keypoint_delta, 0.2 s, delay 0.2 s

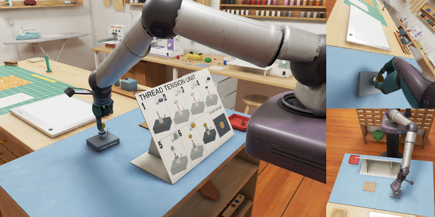R -243 455 916, -1 100 0, -25 0 97, 9, tips 19 29 124, 16 62 126, 7 45 62, -10 43 56, -22 41 51. Base. Camera 546, 0 39 92, 100 1 0

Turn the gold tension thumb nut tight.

R502500500493499508514499491t498515496i502483494m500500500r500500500l500500501 B500500500
